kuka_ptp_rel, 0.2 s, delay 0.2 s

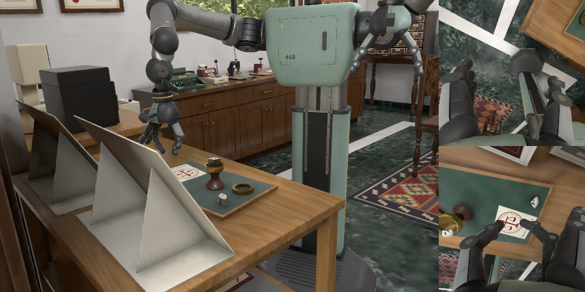R joints 115 40 -129 92 -67 18 -128, 568 -298 115, -1 0 -100, -3 -100 0, 27, tips 0 -23 145, 23 99 132, 0 22 146, -23 99 133. L joints -16 136 40 126 -71 43 -113, 403 269 331, 0 0 -100, 0 -100 0, 126, tips 0 76 145, 23 -74 147, 0 -74 147, -23 -74 147. Torso joints 724. Base. Camera 1417 333 447, -84 -45 -30, -46 89 -6

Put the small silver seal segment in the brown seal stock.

R: PTP_REL {A1 -2.57, A2 1.21, A3 0.98, A4 -1.60, A5 0.32, A6 -1.81, A7 -7.65}
R: GRIP(27.8)
L: PTP_REL {A1 0.24, A2 -0.08, A3 0.01, A4 0.08, A5 -0.12, A6 0.14, A7 -0.05}
SET_torso({t1 -0.8})
